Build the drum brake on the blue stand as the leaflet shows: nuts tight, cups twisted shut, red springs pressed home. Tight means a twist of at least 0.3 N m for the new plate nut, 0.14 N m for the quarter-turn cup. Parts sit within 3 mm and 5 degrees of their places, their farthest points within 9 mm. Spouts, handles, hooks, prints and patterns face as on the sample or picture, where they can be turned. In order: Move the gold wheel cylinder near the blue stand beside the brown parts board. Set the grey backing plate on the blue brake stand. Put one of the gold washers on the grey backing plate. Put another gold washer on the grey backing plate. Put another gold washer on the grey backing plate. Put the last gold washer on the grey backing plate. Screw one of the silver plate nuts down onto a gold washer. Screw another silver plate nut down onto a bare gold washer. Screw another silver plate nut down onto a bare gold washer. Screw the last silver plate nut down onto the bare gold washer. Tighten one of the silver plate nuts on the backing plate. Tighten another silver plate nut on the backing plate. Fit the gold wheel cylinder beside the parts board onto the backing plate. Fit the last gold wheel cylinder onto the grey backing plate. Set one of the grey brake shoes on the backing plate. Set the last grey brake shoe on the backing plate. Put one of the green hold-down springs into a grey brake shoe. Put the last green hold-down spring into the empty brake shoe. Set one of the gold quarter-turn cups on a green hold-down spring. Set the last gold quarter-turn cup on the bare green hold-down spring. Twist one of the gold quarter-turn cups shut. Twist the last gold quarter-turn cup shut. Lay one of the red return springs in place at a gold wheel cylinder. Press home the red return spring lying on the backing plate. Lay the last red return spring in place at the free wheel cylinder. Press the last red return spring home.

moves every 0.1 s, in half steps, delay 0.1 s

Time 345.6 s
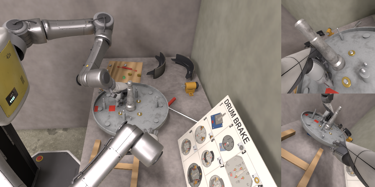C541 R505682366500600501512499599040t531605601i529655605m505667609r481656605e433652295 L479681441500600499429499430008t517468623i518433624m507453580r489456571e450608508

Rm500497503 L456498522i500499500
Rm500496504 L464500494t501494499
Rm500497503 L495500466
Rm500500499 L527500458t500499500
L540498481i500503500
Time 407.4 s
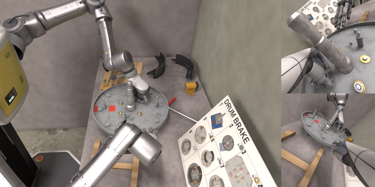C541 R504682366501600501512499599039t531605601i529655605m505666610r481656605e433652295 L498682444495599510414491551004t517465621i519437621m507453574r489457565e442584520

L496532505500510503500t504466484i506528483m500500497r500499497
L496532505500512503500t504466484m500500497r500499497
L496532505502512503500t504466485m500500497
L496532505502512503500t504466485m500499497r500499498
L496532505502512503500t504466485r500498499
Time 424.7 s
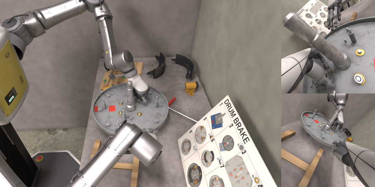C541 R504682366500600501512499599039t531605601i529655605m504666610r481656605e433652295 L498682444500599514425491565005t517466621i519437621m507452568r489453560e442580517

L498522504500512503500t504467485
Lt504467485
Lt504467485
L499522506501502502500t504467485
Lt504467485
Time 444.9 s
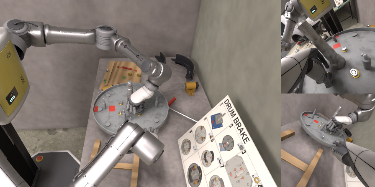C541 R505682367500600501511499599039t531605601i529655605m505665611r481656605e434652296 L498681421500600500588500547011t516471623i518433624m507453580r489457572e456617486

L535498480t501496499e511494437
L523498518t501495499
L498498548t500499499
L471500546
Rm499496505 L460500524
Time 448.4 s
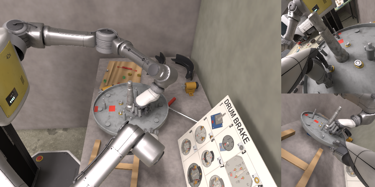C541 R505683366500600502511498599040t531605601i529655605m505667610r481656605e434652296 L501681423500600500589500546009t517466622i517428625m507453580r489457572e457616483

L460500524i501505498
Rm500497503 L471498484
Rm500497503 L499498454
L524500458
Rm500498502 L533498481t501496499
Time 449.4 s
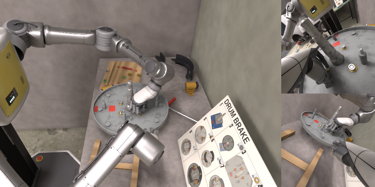C541 R505682367500600501511499599039t531605601i529655605m504665610r481656605e434652296 L496681426501600500589500546007t517466622i518432623m507453580r489457572e456616489

L499498454
L522500459
L534498483t501496500
Rm500497503 L523498518t501495500
L497498547t500499500
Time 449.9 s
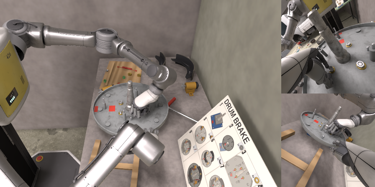C541 R505683366500600502511498599039t531605601i529655605m505666610r481656605e434652296 L501681421500600500589500546007t517466622i518432624m507453580r489457572e458617480

L473500544i500501500
L462500523i501505499e494500539
L471498484e500498503
L497498455e508500457
L522500459e514504431
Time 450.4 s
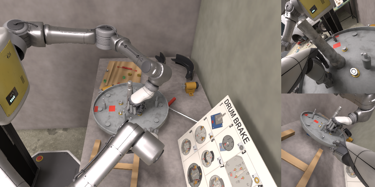C541 R505682367500600501511499599039t531605601i529655605m505665611r481656605e434652296 L498681421500600500588500547011t516471623i518433624m507453580r489457572e457616486

L536498481e512502435
L523498518t501495499e503500480
Rm500497504 L495498548t500498500e495500534
L471500546
L460502524t500501500
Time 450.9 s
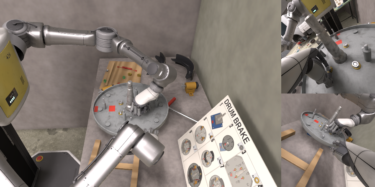C541 R505682366500600501511499599039t531605601i529655605m505666610r481656605e434652296 L499682425500600500589500546007t517465622i518430625m507453580r489457572e457616487

L471498484
L499498454
L524498458
Rm500498502 L534498483t501496500
L523498518t501495500
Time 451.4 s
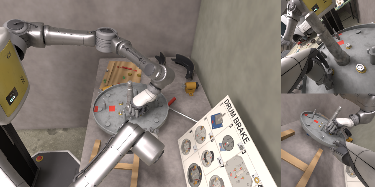C541 R506682366500600501511499599039t531605601i529655605m505666610r481656605e434652296 L500682420500600500589500546008t517467622i518433624m507453580r489457572e458617480

L497498547t500498500e495496531
L471500546
L460500524t500501500
Rm500496504 L471498484
L499498454
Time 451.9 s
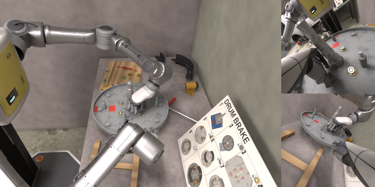C541 R505682367500600501511499599039t531605601i529655605m504665610r481656605e434652296 L496682425501600500589500546007t517466623i518433624m507453580r489457572e456616489

L524498458
L535498480t501497499
Rm500497503 L523498508
L499498543e496494528
Rm500496505 L473498544
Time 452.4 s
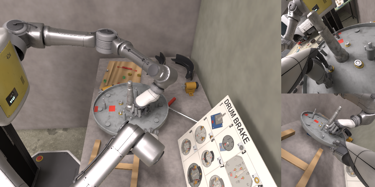C541 R505683366500600501511499599039t531605601i529655605m505666609r481656605e434652296 L501682422500600500589500546009t517466622i517428625m507453580r489457572e457616483

L460498524i501505498
L472500486i501505498
L500500456i500501500
Rm500498502 L522498459
L533498481
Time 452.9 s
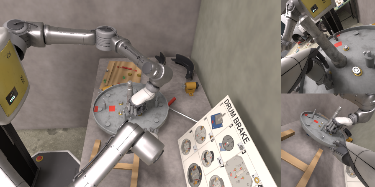C541 R506682366500600501511499599039t531605601i529655605m505665611r481656605e434652296 L499682420500600500589500546009t517468622i518433624m507453580r489457572e457617483

Rm500498502 L523498518t501495500
L497498547t500499500
Rm500497504 L475498548t500503500i500498499e492496550
L472498530
L484496499i500501498
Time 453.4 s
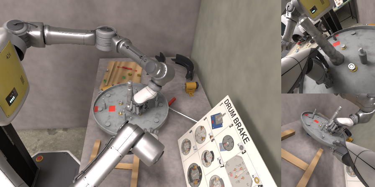C541 R505682367500600501511499599039t531605601i529655605m504666610r481656605e434652296 L498681426501600500589500546010t517468622i518430624m507453580r489457572e456616488

L500498476
Rm500498502 L508498474i500501500
Rm500499502 L505498486i500500501
hold
Rm500498502
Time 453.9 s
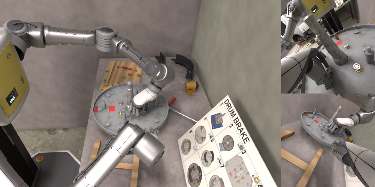C541 R505683366500600501511499599040t531605601i529655605m505667609r481656605e434652296 L499681422500600500589500546011t517469622i518430624m507453580r489457572e457616484

hold
Rm500499501
Rm500497503
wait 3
Rm500497504
hold
Rm500496504
Rm500497503
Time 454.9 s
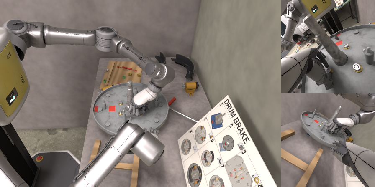C541 R505682366500600501511499599039t531605601i529655605m505666610r481656605e434652296 L499681422500600500589500546011t517469622i518430624m507453580r489457572e457616484

Rm500496504 L498498501500490500500t500499500i500501500
L498498501500470500500
L497498502500454500500
L497498502500448500500e488500548
L497500502498458501500t500498500i500503500
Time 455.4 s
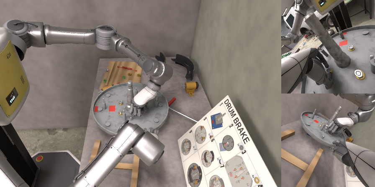C541 R505682367500600501511499599039t531605601i529655605m505665610r481656605e434652296 L499681422500600501573499569010t517468622i518430624m507453580r489457572e455616492

L498500501497478500500t500495499i501506498r500500499
Lt500499500i500502500r500500499
Lt500497500i500503500r499500500
Lt500493498i501508497r500500499
Rm500497504 Lt502480492i504520489m500500497r500499497
Lt504469485i507529480r500500497
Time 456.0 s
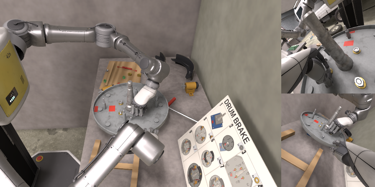C541 R505682366500600501511499599039t531605601i529655605m505666610r481656605e434652296 L499682422500600500566500575003t517464621i519436623m507453579r489456570e454617495

Lt504468484i507529480m500500496r500500497
L497506502t504467484i506530480m500500497r500500497
Rm500497503 L497520502t504467484m500500497r500500497
L497528502500504500500t504467484m500500497r500499497
L497526502501512502500t504467484i507530480m500500497r500499497
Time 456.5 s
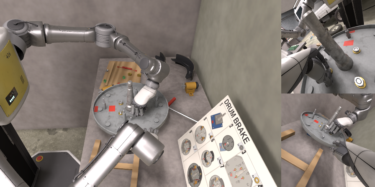C541 R505682366500600501511499599039t531605601i529655605m504665610r481656605e434652296 L499682422501600500566500575003t517464621i519436622m507453574r489456565e454617495

L497526502501520502500t504467484m500500497r500499497
Rm502497503 L497524502501522502500t504467484m500500497r500499497
L497524502501520502500t504467484m500499497
L498524504501518502500t504467484r500499499
L497524502500514500500t504467485m500499498r500499499
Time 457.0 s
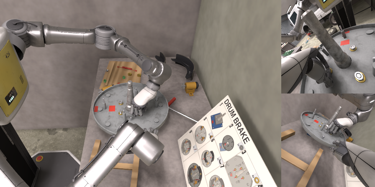C541 R505682366500600501511499599039t531605601i529655605m505666610r481656605e434652296 L499682422500600500576500565004t517464621i519436622m507453569r489454561e456618489

L497524502500514500500t504467485m500499499
L497524502500514500500t504467485
L497524502501514502500t504467485
L497524502501512502500t504467485
L497524502500512500500t504467485
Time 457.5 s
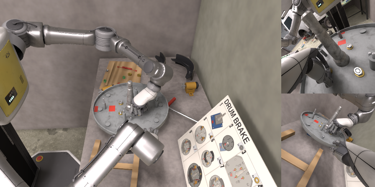C541 R505682366500600501512499599039t531605601i529655605m505665610r481656605e434652296 L499682422500600500583500556004t517464621i519436622m507451568r489453560e456618486

L497524502500514500500t504467485e504506478
L497524502500514500500t504467485
L497524502501514502500t504467485
Rm501498503 L497524502501514502500t504467485
L497524502500514500500t504467485
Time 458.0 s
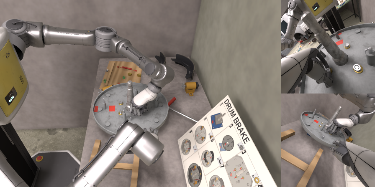C541 R505682366500600501512499599039t531605601i529655605m505666610r481656605e434652296 L499682422500600500588500548004t517464621i519436622m507451568r489453560e457617483

L497524502500514500500t504467485
L497524502500514500500t504467485
L497524502500514500500t504467485
Rm501498502 L497524502500514500500t504467485
L497524502500514500500t504467485
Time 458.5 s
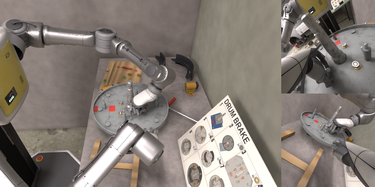C541 R505682366500600501512499599039t531605601i529655605m505666610r481656605e434652296 L499682422500600500592500539004t517464621i519436621m507451568r489453560e458617480

L497524502500514500500t504467485
Rm501497503 L497524502500514500500t504467485
L497524502501512502500t504467485
Lt504467485
Lt504468485
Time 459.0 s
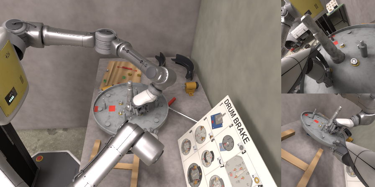C541 R505682366500600501512499599039t531605601i529655605m505666610r481656605e434652296 L499682422500600500595500531004t518464621i519435621m507451568r489453560e458617478

Lt504468485
Lt504468485
Lt504468485
Lt504468485
L497516502t501483494i503517492
L497502502t500500501i500501500
Rm501497504 L497494502t500501500i500499500
Rm500497504
L497494502t500501499
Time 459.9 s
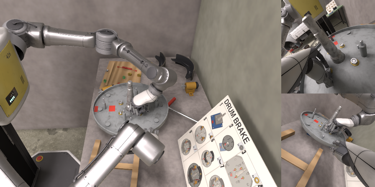C541 R506683366500600501511499599040t531605601i529655605m506666609r481656605e434652296 L499682422500600500595500530006t517465621i518433622m507451568r489453560e458616478

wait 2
L497498502
hold
Rm499498503
hold
Rm499496504
